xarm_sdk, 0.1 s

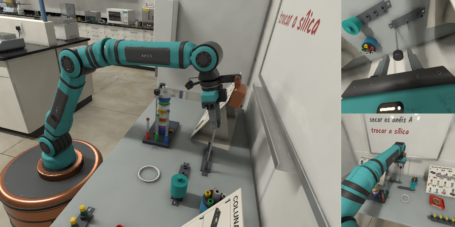R 927 -208 235, 29 -7 -96, 23 97 0, 49. Camera 855 -831 588, -12 87 -49, 98 18 7
arm.set_servo_cartesian([926.6, -207.6, 235.0, 179.8, 17.1, 166.6])
arm.set_gripper_position(380)

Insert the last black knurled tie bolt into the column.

arm.set_servo_cartesian([927.3, -207.5, 229.2, 179.8, 17.2, 166.6])
